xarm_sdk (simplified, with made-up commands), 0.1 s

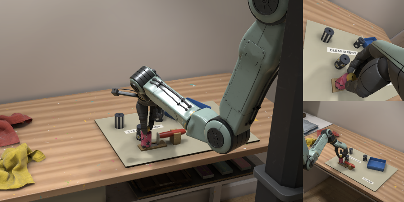R 613 88 94, -1 -1 -100, 80 -60 0, 17, tips 20 37 149, 31 73 150, 8 73 150, -14 50 70. Base. Camera -833 725 933, 83 -37 -42, -40 -92 2
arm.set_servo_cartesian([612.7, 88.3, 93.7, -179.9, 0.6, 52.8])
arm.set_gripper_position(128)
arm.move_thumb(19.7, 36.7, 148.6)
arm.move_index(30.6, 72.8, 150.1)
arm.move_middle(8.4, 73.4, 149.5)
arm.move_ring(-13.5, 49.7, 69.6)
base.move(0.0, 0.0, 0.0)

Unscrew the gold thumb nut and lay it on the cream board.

arm.set_servo_cartesian([613.0, 88.4, 93.4, -179.8, -0.1, 69.3])
arm.set_gripper_position(17)
arm.move_thumb(20.0, 45.3, 146.0)
arm.move_index(29.6, 66.9, 148.4)
arm.move_middle(8.3, 69.9, 148.3)
arm.move_ring(-13.5, 50.5, 67.6)
